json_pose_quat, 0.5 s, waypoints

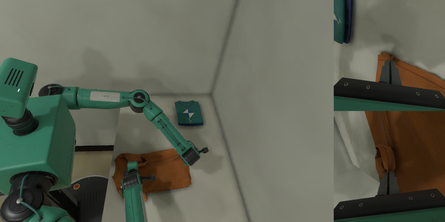R 397 -12 56, 6 73 -68, -7 -67 -74, 2. L 698 21 34, 13 56 -82, -7 -82 -57, 2. Base. Camera 428 -515 1018, 18 66 -73, 97 -22 4
{"right": {"position": [0.397, -0.012, 0.056], "rotation": [0.401, -0.915, 0.043, -0.013], "gripper": 0.002}, "left": {"position": [0.698, 0.021, 0.034], "rotation": [0.296, -0.952, 0.052, -0.055], "gripper": 0.002}, "base": [0.000, 0.000, 0.000]}

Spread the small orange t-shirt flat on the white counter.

{"right": {"position": [0.397, 0.015, 0.099], "rotation": [0.294, -0.955, 0.043, -0.008], "gripper": 0.000}, "left": {"position": [0.697, 0.026, 0.044], "rotation": [0.263, -0.962, 0.053, -0.052], "gripper": 0.000}}
